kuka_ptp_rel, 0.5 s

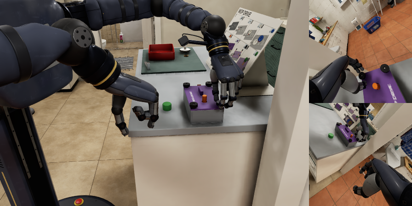R joints 100 54 -95 127 77 -56 32, 452 -107 1007, 0 0 -100, 69 72 0, 27, tips 15 17 124, 15 75 125, 6 43 74, -10 41 66, -21 39 59. L joints 97 48 -104 92 104 -45 -17, 590 173 950, 0 0 -100, -58 81 1, 31, tips 15 -24 124, 24 -70 125, 6 -70 125, -10 -41 65, -21 -39 60. Torso joints 673. Base. Camera 655 -510 1286, -34 83 -45, 93 35 -4

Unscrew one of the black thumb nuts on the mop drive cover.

R: PTP_REL {A1 -0.01, A2 -0.07, A3 -0.02, A4 0.11, A5 -0.17, A6 -0.04, A7 0.20}
R: GRIP(26.6)
L: PTP_REL {A1 -9.53, A2 -5.83, A3 14.52, A4 -15.06, A5 12.42, A6 -20.80, A7 -38.15}
L: GRIP(31.0)
